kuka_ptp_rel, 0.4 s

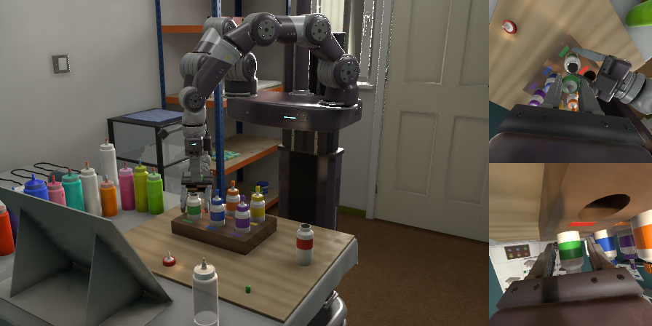R joints -1 43 75 70 -29 -64 -4, 448 -86 80, 70 45 -55, -53 85 1, 60. L joints -34 41 36 63 0 42 160, 449 -71 185, -2 1 -100, -81 -59 1, 33. Torso joints 803. Base. Camera 1358 728 597, -78 -54 -30, -57 82 -1

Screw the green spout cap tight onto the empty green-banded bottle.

R: PTP_REL {A1 0.07, A2 -4.05, A3 8.00, A4 -7.46, A5 -1.04, A6 3.05, A7 2.02}
L: PTP_REL {A1 -0.94, A2 5.23, A3 -3.20, A4 -1.72, A5 -0.06, A6 -0.48, A7 3.90}
L: GRIP(21.9)
